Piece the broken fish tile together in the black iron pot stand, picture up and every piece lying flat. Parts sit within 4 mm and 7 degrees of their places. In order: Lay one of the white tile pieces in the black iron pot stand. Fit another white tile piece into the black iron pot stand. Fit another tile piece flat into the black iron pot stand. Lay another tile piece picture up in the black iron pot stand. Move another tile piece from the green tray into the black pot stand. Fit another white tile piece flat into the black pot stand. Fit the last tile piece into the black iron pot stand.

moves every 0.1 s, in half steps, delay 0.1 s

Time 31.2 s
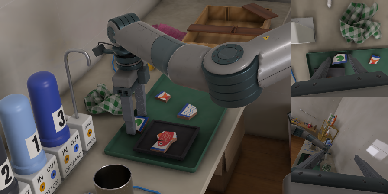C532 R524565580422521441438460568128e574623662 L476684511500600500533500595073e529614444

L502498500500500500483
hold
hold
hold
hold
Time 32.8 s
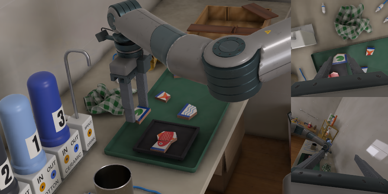C532 R524565580422521441438460568128e574623662 L477675510500600500551500586060e528609442

L524492482500588500500
L524496482500590500500
L524498482500592500500
L522498480500592498500
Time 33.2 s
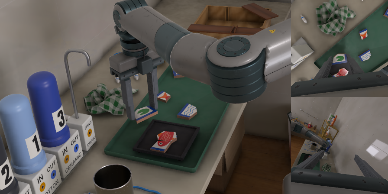C532 R524565580422521441438460568128e574623662 L481673507500600500586500552060e530607438

L520498480500590498500
L518498480500590498500
L516498478500590500500
L514498478500592500500
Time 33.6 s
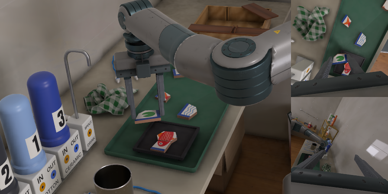C532 R524565580422521441438460568128e574623662 L484673504500600500600500501060e531606433

L510498476500592500500
L508498476500592500500
L506496476500592500500e508486480
L506496476500590500500
